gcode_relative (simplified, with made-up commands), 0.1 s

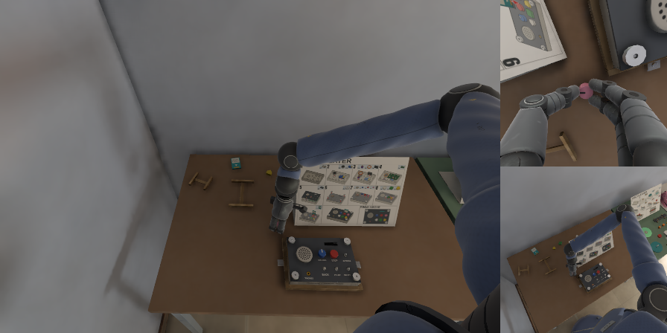R 585 -253 44, 0 0 -100, -80 61 0, 14, tips 0 -18 176, 15 18 178, -15 19 177. Base. Camera 134 -26 922, 66 -15 -74, -23 -97 0

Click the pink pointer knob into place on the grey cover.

G91 G1 X0.0 Y0.0 Z0.0 A0.0 B0.0 C0.0 S0.2
